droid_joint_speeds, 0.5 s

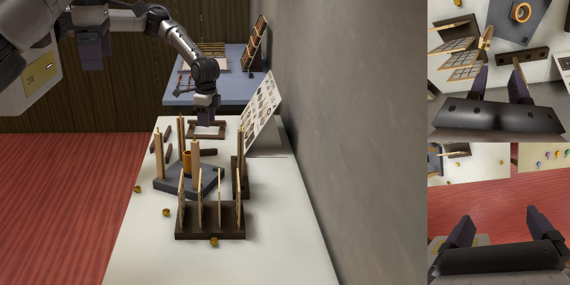R joints 110 57 -74 134 121 -105 77, 319 -227 642, 0 0 -100, 9 -100 0, 94. L joints 83 43 -106 99 81 -70 38, 516 226 302, 0 0 -100, 34 94 0, 39. Torso joints 525. Base. Camera 576 -1031 854, -3 89 -45, 100 2 -2

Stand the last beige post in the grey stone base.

[0.00, 0.00, 0.00, 0.00, 0.00, 0.00, 0.00, 0.00, -0.13, -0.24, 0.07, -0.96, 0.23, 0.09, -0.19, 0.59, 0.000, 0.000, 0.000, 0.000]
